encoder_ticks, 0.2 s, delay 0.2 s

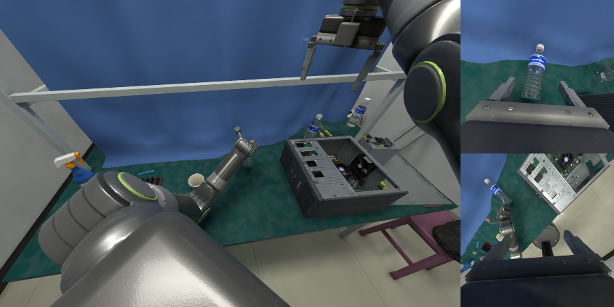R joints 120 -9 6 -152 116 -145, 596 95 561, 0 0 -100, 0 -100 0, 110. L joints 23 12 92 -10 -75 -125, 648 342 137, 63 32 -70, 67 -69 29, 92. Torso joints 745. Camera 122 51 708, 56 42 -71, 60 -80 0
3418,1950,2113,314,3366,393,110,2305,2185,3095,1929,1199,628,92,745

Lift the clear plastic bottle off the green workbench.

3415,1949,2121,314,3370,396,110,2329,2109,2960,1711,1299,538,89,745
